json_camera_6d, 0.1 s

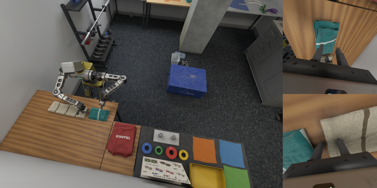R -731 246 1586, -11 56 82, -98 -20 1, 46. L -461 155 1458, -28 73 63, -24 58 -78, 40. Base. Camera 2361, 2 -48 -87
{"right": {"position": [-0.731, 0.246, 1.586], "rotation": [-0.165, 0.805, -0.569, -0.981, -0.196, 0.007], "gripper": 0.046}, "left": {"position": [-0.461, 0.155, 1.458], "rotation": [0.932, 0.363, -0.014, -0.237, 0.579, -0.780], "gripper": 0.040}, "base": [0.000, 0.000, 0.000]}

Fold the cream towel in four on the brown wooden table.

{"right": {"position": [-0.732, 0.247, 1.588], "rotation": [-0.165, 0.805, -0.570, -0.981, -0.196, 0.008], "gripper": 0.046}, "left": {"position": [-0.461, 0.156, 1.458], "rotation": [0.932, 0.363, -0.014, -0.237, 0.579, -0.780], "gripper": 0.040}, "base": [0.000, 0.000, 0.000]}
